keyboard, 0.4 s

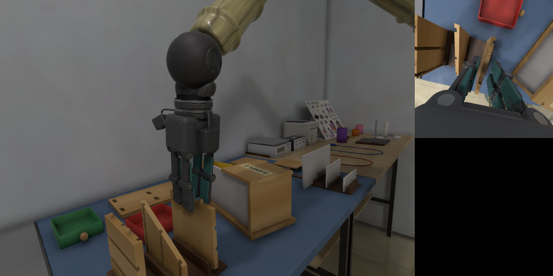R -37 166 388, -8 99 10, 74 -1 68, 27. Base. Camera 306, -1 16 99, 100 5 0

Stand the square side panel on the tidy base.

> f28 s1
